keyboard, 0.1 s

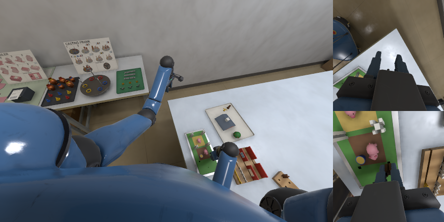R 317 795 130, 0 100 0, 97 0 23, 15. L 13 599 568, 5 99 11, 53 -12 84, 36. Base. Camera 850, 0 85 53, 100 0 0

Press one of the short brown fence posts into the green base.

R> f3 x15
